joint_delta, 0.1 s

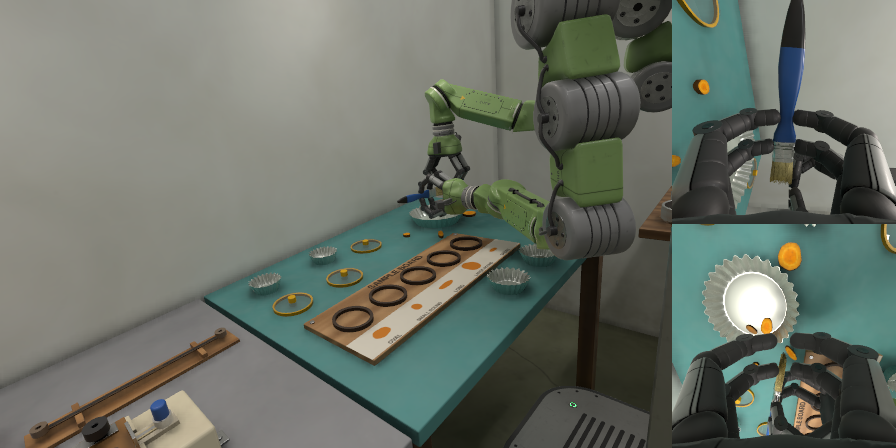R joints -18 -16 83 44 123 144 -45, 482 -69 129, 0 0 -100, -99 -11 0, 12, tips 18 -14 131, 18 14 131, -18 14 131, -18 -14 131. L joints -42 -22 3 109 84 44 72, 496 28 125, 100 -8 -5, 5 -4 100, 10, tips 18 15 130, 18 -11 130, -18 -18 130, -18 19 130. Torso joints 695. Base. Camera -169 890 413, 75 -59 -30, -65 -74 -15

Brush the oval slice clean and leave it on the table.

R500501499500500500500499t500500500i500500500m500500499r500500500 L508495501504503491501490t500495497i497510494m497508497r497490495 B500500500
